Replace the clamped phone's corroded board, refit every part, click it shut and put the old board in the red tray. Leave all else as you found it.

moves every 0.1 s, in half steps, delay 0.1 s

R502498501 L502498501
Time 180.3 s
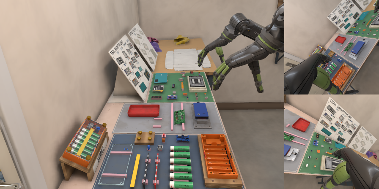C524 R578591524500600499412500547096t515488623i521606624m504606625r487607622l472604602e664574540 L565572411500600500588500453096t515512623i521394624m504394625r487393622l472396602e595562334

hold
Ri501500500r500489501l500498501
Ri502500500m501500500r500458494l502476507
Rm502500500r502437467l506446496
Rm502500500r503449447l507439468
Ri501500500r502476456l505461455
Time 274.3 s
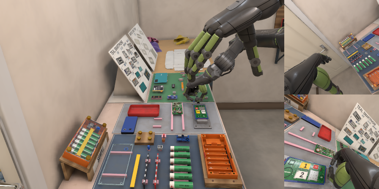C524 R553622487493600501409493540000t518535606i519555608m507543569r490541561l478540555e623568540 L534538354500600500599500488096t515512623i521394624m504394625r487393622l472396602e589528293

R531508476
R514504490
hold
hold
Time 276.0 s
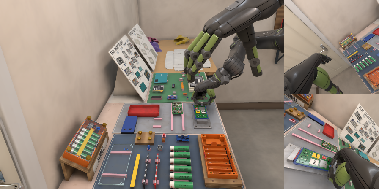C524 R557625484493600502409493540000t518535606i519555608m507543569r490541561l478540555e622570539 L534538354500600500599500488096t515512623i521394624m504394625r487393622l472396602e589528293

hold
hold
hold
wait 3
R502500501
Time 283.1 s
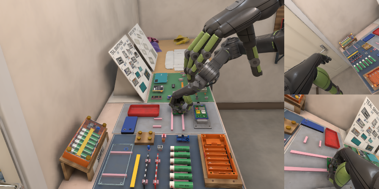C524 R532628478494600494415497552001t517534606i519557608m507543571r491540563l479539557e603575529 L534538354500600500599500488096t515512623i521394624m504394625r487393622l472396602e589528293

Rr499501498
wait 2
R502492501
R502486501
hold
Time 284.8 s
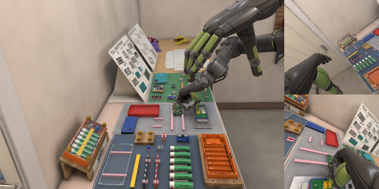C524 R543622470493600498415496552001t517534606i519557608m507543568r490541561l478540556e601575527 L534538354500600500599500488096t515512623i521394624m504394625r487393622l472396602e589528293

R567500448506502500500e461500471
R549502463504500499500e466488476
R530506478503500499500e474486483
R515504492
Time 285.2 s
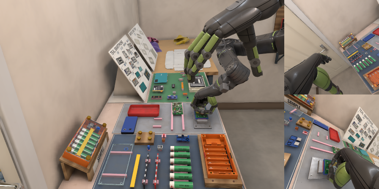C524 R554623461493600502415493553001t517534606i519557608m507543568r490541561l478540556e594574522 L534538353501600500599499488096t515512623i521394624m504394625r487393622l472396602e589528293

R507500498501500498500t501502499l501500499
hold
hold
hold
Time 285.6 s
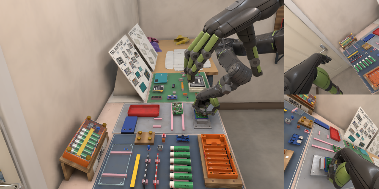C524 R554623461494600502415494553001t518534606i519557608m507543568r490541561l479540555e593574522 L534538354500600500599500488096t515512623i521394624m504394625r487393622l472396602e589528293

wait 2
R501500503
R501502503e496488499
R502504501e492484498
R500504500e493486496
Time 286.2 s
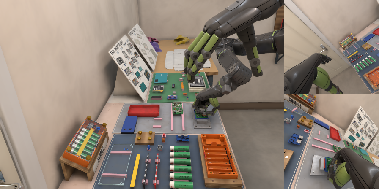C524 R554624461494600502415494553001t518534606i519557608m507543568r490541561l479540555e592572522 L534538354500600500599500488096t515512623i521394624m504394625r487393622l472396602e589528293

hold
hold
hold
hold
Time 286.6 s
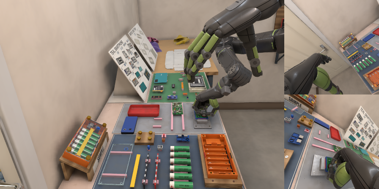C524 R554624461494600502415494553001t518534606i519557608m507543568r490541561l479540555e592571522 L534538354500600500599500488096t515512623i521394624m504394625r487393622l472396602e589528293

Re496490499
hold
hold
hold
R502500501e495490496
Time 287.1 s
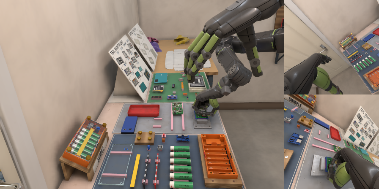C524 R554624461494600502415494553001t518534606i519557608m507543568r490541561l479540555e591570522 L534538354501600500599499488096t515512623i521394624m504394625r487393622l472396602e589528293

Re494486498
hold
hold
hold
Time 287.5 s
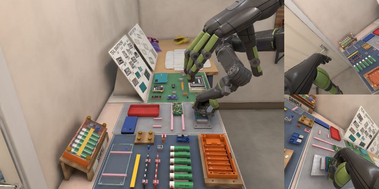C524 R554625461494600502415494553001t518535606i519557608m507543568r490541561l479540555e591568521 L534538354500600500599500488096t515512623i521394624m504394625r487393622l472396602e589528293

hold
hold
hold
hold
R502500501e495490496
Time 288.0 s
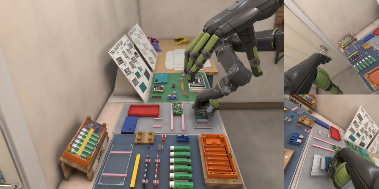C524 R554625461494600502415494553001t518535606i519557608m507543568r490541561l479540555e591568521 L534538354500600500599500488096t515512623i521394624m504394625r487393622l472396602e589528293

hold
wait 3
R503500499
hold
R503500497496500501500
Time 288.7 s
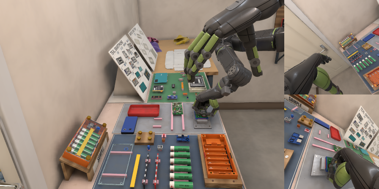C524 R554625461494600502415494553001t518535606i519557608m507543568r490541561l479540555e590567521 L534538354500600500599500488096t515512623i521394624m504394625r487393622l472396602e589528293

R503500499494500500500
R502500501491500501500t501502500i500497499
hold
hold
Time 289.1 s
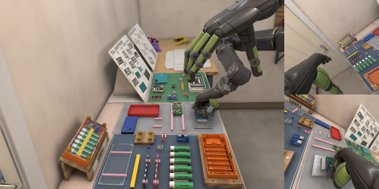C524 R554625460493600497415496553001t518535606i518557608m507543568r490541561l479540555e592567523 L534538354500600500599500488096t515512623i521394624m504394625r487393622l472396602e589528293

hold
Rt500501500i500498499
Ri500499500
Rt500499500i500501500
Rt500497501i500503500
hold
Rt500497500
hold
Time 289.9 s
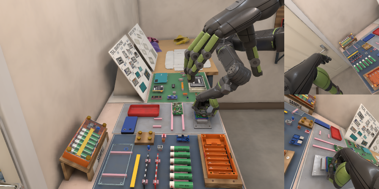C524 R554625460493600497415496553003t518534606i518560608m507543568r490541561l479540555e592567523 L534538354500600500599500488096t515512623i521394624m504394625r487393622l472396602e589528293

R502492501t500498500
R502486501
R502488501t500500501i499501500m500500502r500500502l500500501
Rm500500504l500500502
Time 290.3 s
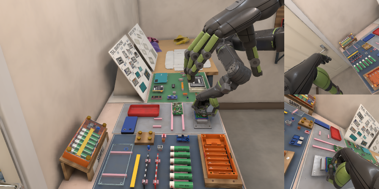C524 R554624460493600497415496553005t518532606i518560608m507543568r490541561l479540555e592566523 L534538354501600500599499488096t515512623i521394624m504394625r487393622l472396602e589528293

Ri500501500m500500504
Rr500500502l500500502
R499496502t500501500i500499500m499500503r500499504l501499503
R486492510498494499500t500503499i500497499m499500500r500499502l501499501
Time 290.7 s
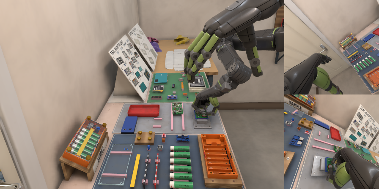C524 R554623460493600497415496553006t518532607i518562608m507543572r490541563l478540557e592566523 L534538354500600500599500488096t515512623i521394624m504394625r487393622l472396602e589528293

R471490520497486497500t500501500i500499500m500500501r500499502l501499502
R449492534497476497500t500502499i501498499m500500499r500500499l500500499
R434498544495468494500t499500500i500500501m500501501r500500501l500500501
R425498550495464494500i499500500
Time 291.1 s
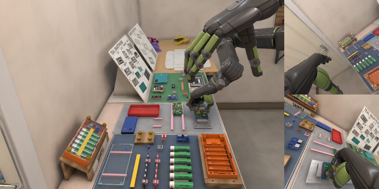C524 R548622464496600495410498544003t518534606i518560608m506543573r490540565l479539559e597562528 L534538354500600500599500488096t515512623i521394624m504394625r487393622l472396602e589528293

R426500548495464496500i500501500
R432506541495468496500m500500501
R445516535495474496500
R463522524496482499500
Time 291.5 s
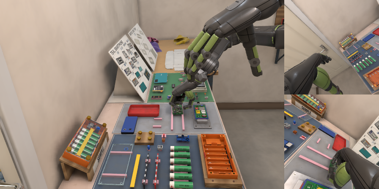C524 R532623474502600491402504520004t517534606i518561608m506544574r490540566l479539560e603559532 L534538354500600500599500488096t515512623i521394624m504394625r487393622l472396602e589528293

R481524513498490499500
R494514505
hold
R502498501
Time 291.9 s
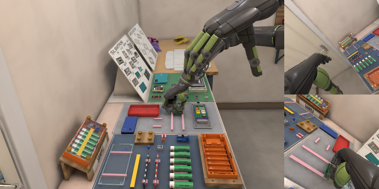C524 R526627477504599490401505510003t517534606i519561608m506544574r490540566l479539560e603560532 L534538354500600500599499488096t515512623i521394624m504394625r487393622l472396602e589528292

hold
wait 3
R503502499
R501506498
R500506500
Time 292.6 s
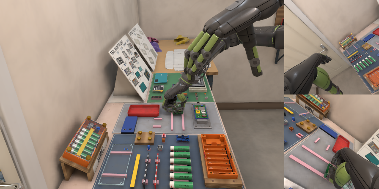C524 R526628477504599490401505511003t517534606i519561608m506544574r490540566l479539560e603560532 L534538354500600500599500488096t515512623i521394624m504394625r487393622l472396602e589528292

hold
hold
hold
Rt500505500i500495500
hold
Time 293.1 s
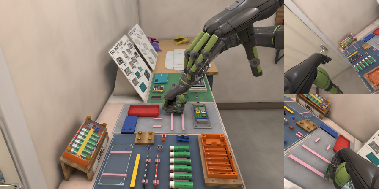C524 R526629477504599490401505511003t517534606i519561608m506544574r490540566l479539560e603561532 L534538354500600500599500488096t515512623i521394624m504394625r487393622l472396602e589528292

Ri500495500
Rt500499500
Rt501499499i501498499m500500499r500500499l500500499
Rt501500498m500500497r500500497l500500498
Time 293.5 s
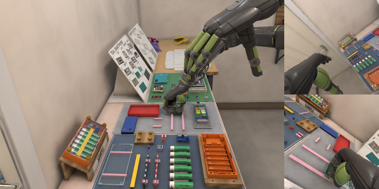C524 R526629477504599490401505511000t517536607i518556608m506544574r490540566l479539560e603561532 L534538354500600500599500488096t515512623i521394624m504394625r487393622l472396602e589528292

Rt500502499i500498499l501500497
Rt500502499m500500497r500500497
Rm500500497r500501498l501501498
Rm500500497r500501498
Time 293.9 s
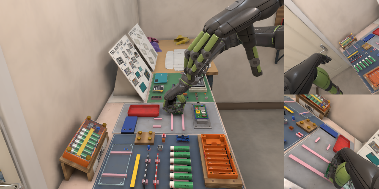C524 R526629477504599490401505511000t517536606i519556608m506544571r490540563l479539557e603561532 L534538354500600500599500488096t515512623i521394624m504394625r487393622l472396602e589528292

Rr500501498l500501499
R502494501
R502488501
R503488499
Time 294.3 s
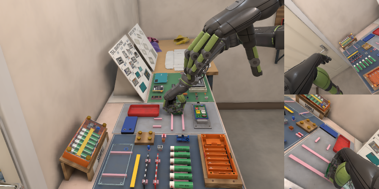C524 R526628477504599490401505511000t517536606i519556608m506544568r490541561l479540555e603560532 L534538354500600500599500488096t515512623i521394624m504394625r487393622l472396602e589528292

hold
hold
hold
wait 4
R515480492502500501500
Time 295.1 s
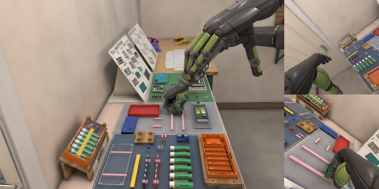C524 R526627477504599490401505511000t517536606i519556608m506544568r490541561l479540555e603560532 L534538354500600500599500488096t515512623i521394624m504394625r487393622l472396602e589528292

R532466479505500497500
R555472459508500494500
R575486442509500492500e482486490
R578496441509500490500e474492483
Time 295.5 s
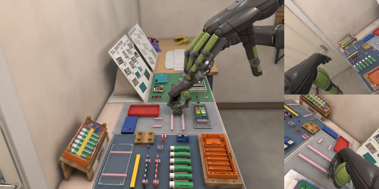C524 R535622471507600494401507511000t517536606i519556608m506544568r490541561l479540555e601557532 L534538354500600500599500488096t515512623i521394624m504394625r487393622l472396602e589528293

R569500448511500493500
R549504463508500494500
R532506479504500495500
R516504490
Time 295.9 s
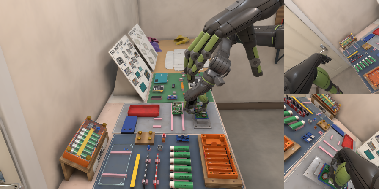C524 R547623462511599500401511512000t517536606i519556608m506544568r490541561l479540555e597558529 L534538354501600500599500488096t515512623i521394624m504394625r487393622l472396602e589528293

hold
R502500501
hold
hold
hold
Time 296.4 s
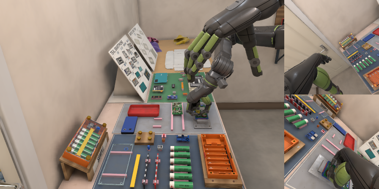C524 R549624460512599500401512512000t517536606i519556608m506544568r490541561l479540555e596558528 L534538354500600500599500488096t515512623i521394624m504394625r487393622l472396602e589528293

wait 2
R500500500
R500502500
R502504501
Ri500497498l500500499
hold
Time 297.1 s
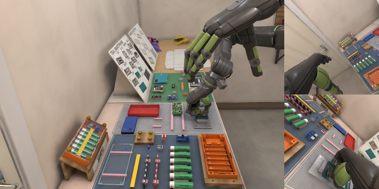C524 R549624460512599500401512512000t517536606i519556608m506544568r490541561l479540555e596559528 L534538354500600500599500488096t515512623i521394624m504394625r487393622l472396602e589528293

hold
R502500501
hold
hold
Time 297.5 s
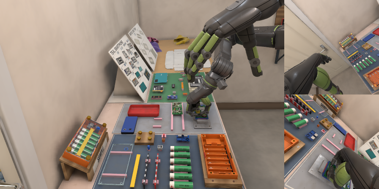C524 R549625460512599500401512512000t517536606i519556608m506544568r490541561l478540555e596559528 L534538354500600500599500488096t515512623i521394624m504394625r487393622l472396602e589528293

hold
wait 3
R500500500
hold
R500500500
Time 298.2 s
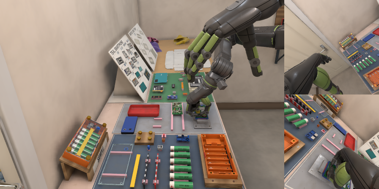C524 R548625460512599500401512512000t517535606i519555607m506544568r490541561l478540555e596559528 L534538354500600500599500488096t515512623i521394624m504394625r487393622l472396602e589528293

hold
hold
hold
hold
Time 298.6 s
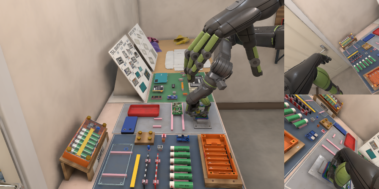C524 R548625460512599500401512512000t517535606i519555607m506544568r490541561l478540555e596559528 L534538354500600500599500488096t515512623i521394624m504394625r487393622l472396602e589528293

R503500499
R503500497497502501500
R503500497495502503500
R503500499492500504500
R504500501491500503500
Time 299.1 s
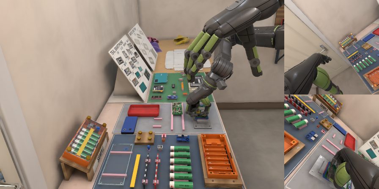C524 R548625460511599498401511512000t517535606i519555607m506544568r490541561l478540555e596559528 L534538354501600500599499488096t515512623i521394624m504394625r487393622l472396602e589528293

R503500503492500504500
R503500503495500503500
Ri500498500
hold
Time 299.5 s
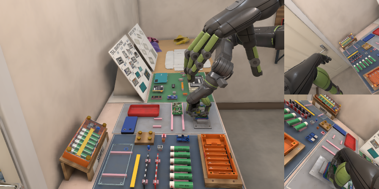C524 R548625460509599493401509512000t517535606i519555607m506544568r490541561l478540555e600560530 L534538354500600500599500488096t515512623i521394624m504394625r487393622l472396602e589528293

hold
Rt500502500i500499500
Rt501500500i500500499
Rt500498500i500502500
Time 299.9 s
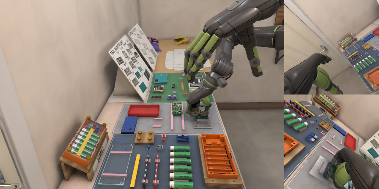C524 R548625460509599493401509512000t517535607i519555607m506544568r490541561l478540555e600560530 L534538354500600500599500488096t515512623i521394624m504394625r487393622l472396602e589528293

Rt500496500i500503500
Rt500498500
hold
R502496501
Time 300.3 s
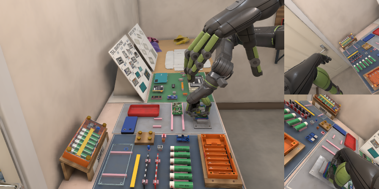C524 R548625460509599493401510512002t518533606i519558607m506544568r490541561l478540555e600560530 L534538354500600500599500488096t515512623i521394624m504394625r487393622l472396602e589528293

R502492501i499501500
R500490500i499502500m500500501r500500501l500500501
R497490501m500500502r500500502l500500502
R497492501i500502501
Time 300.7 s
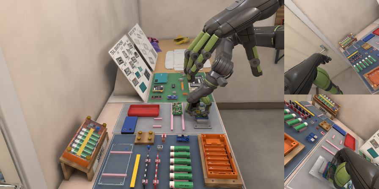C524 R548624460509599493401510512003t518533606i518559607m506544569r490541561l478540555e600560530 L534538354501600500599499488096t515512623i521394624m504394625r487393622l472396602e589528293

Rm500500502r500500502l500500502
R500496500m500500502r500500502
Rm500500502r500500502l500500502
Rm500500503r500500502
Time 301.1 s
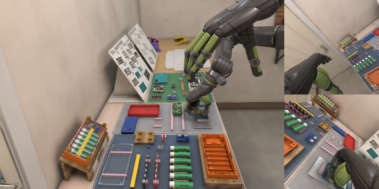C524 R548623460509599493401510512004t518533606i518561608m506543572r490541564l478540558e600559530 L534538354500600500599500488096t515512623i521394624m504394625r487393622l472396602e589528293

R495490509501500503500
R482478524503500505500r500499501l501499501
R466472540504500508500r500499501
R456476551507500511500
R456482551507500511500
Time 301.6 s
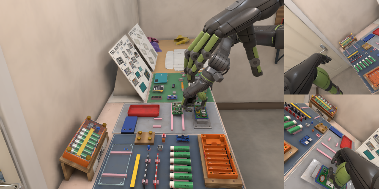C524 R543620465506600495401506512004t518533606i518561608m506543574r490540566l479539559e602557532 L534538354500600500599500488096t515512623i521394624m504394625r487393622l472396602e589528293

R468490540506502508500
R482496524
R493500508501500503500
hold
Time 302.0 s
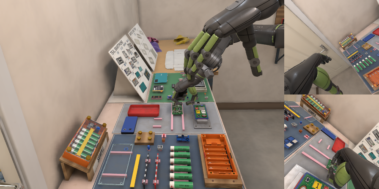C524 R536617473500600499401500513004t518533606i518561608m506543574r490540566l479539559e604556533 L534538354500600500599500488096t515512623i521394624m504394625r487393622l472396602e589528293

hold
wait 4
Rt500499501i499501502m500500501
Rt500493508i499510511m499501512
Rt500476517i500526517m498511532
